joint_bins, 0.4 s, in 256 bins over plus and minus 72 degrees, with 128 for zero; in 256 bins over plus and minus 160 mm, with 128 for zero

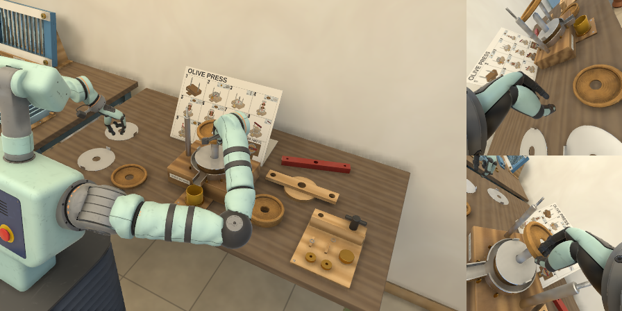R joints 46 80 -8 108 115 -73 15, 548 -293 1002, 19 16 -97, 74 62 25, 4, tips 13 33 103, 19 48 105, 5 49 105. L joints 94 70 -71 121 97 -62 44, 498 99 921, 0 1 -100, -64 77 1, 6, tips 13 -26 104, 13 -53 105, 6 -36 62. Torso joints 155. Base. Camera -311 -760 1720, 71 34 -62, 46 -88 5

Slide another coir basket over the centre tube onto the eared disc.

124 127 129 130 125 131 127 0 128 128 128 128 128 128 128 128 128 128 128 128 128 128 128 128 21 128 128 128 128 128 128 128 128 128 128 128 128 128
